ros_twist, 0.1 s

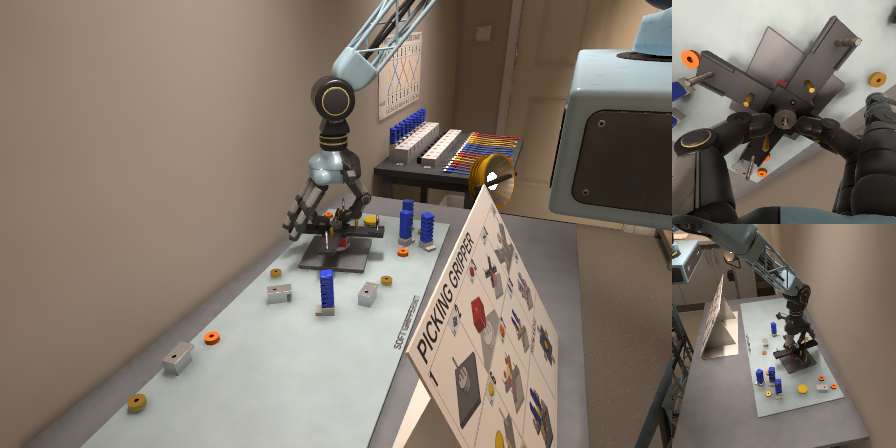R 600 -245 98, 1 0 -100, 69 72 1, 26, tips 0 -24 158, 30 105 172, 0 25 160, -30 107 171. Camera 173 515 505, 44 -79 -43, -88 -47 -4

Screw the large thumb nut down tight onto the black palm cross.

twist: {linear: {x: 0.000, y: 0.000, z: 0.000}, angular: {x: 0.00, y: 0.00, z: 0.00}}
gripper: {position: 0.036}
thumb: {thumb_x: 0.000, thumb_y: 0.000, thumb_z: 0.000}
index: {index_x: 0.000, index_y: 0.045, index_z: -0.033}
middle: {middle_x: 0.000, middle_y: 0.000, middle_z: 0.000}
ring: {ring_x: 0.000, ring_y: 0.035, ring_z: -0.027}
